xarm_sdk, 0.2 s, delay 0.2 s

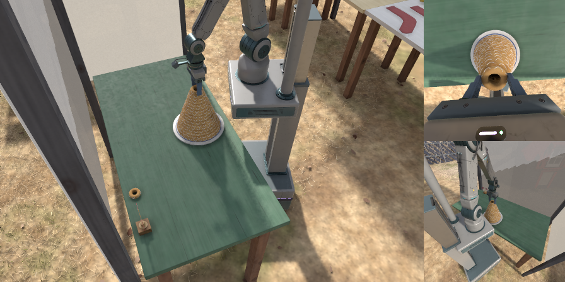R 330 140 250, 0 2 -100, 34 -94 -2, 58. Base. Camera 293 1309 1207, -2 -66 -75, -100 3 0
arm.set_servo_cartesian([329.8, 140.0, 250.2, -179.1, -0.5, 20.1])
arm.set_gripper_position(445)
base.move(0.0, 0.0, 0.0)

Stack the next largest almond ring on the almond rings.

arm.set_servo_cartesian([330.1, 139.6, 249.5, -179.2, -0.4, 20.1])
arm.set_gripper_position(522)
base.move(0.0, 0.1, 0.0)
